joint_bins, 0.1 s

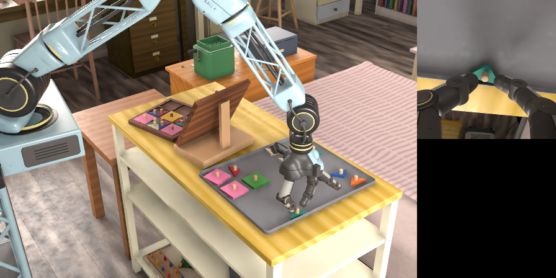R joints 26 53 -3 94 4 33 -44, 678 -338 45, 0 0 -100, 97 22 0, 21, tips 0 -23 175, 30 126 156, 0 20 178, -30 126 156. Torso joints 575. Base. Camera -34 -1352 983, 35 79 -51, 90 -43 -4

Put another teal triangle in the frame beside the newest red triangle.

128 129 128 128 128 127 128 34 128 128 128 128 128 128 128 128 128 128 128 128 128 128 128 128
